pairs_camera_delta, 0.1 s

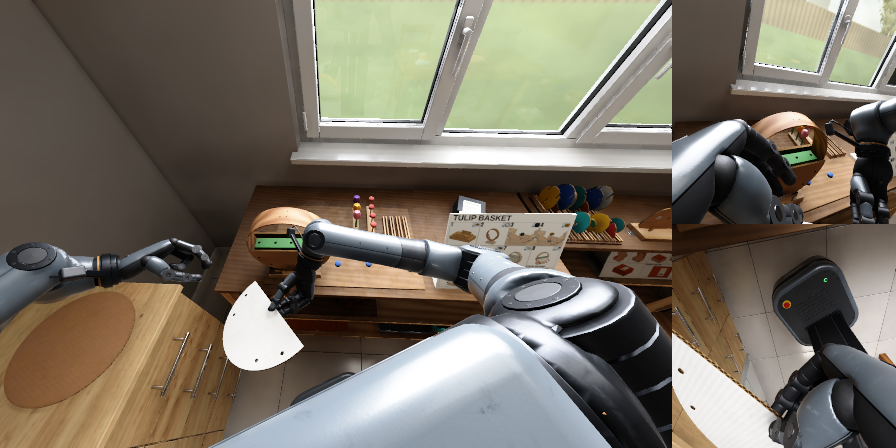R -153 212 567, -71 62 -34, 32 71 63, 0, tips 16 38 123, 24 54 124, 6 53 124, -14 43 56. L -312 105 513, 76 51 40, -18 76 -62, 18, tips 17 -29 124, 25 -64 125, 6 -64 124, -13 -40 67. Base. Head -22 51. Camera 820, 0 -63 -77

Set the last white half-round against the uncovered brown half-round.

R: position x=-2 y=-10 z=+10 rotation rx=+12.5 ry=-1.4 rz=-7.3 thumb thumb_x=+1 thumb_y=+13 thumb_z=-5 index index_x=-1 index_y=-8 index_z=-3 middle middle_x=+0 middle_y=-7 middle_z=-4 ring ring_x=+0 ring_y=+0 ring_z=+0 | L: position x=+0 y=+0 z=+0 grip=-1 thumb thumb_x=+0 thumb_y=-1 thumb_z=+0 index index_x=+0 index_y=+0 index_z=+0 middle middle_x=+0 middle_y=+0 middle_z=+0 ring ring_x=+0 ring_y=+0 ring_z=+0 | base forward=+0 left=+0 turn_left=+0.0 | head pan=+0.1 tilt=+0.0
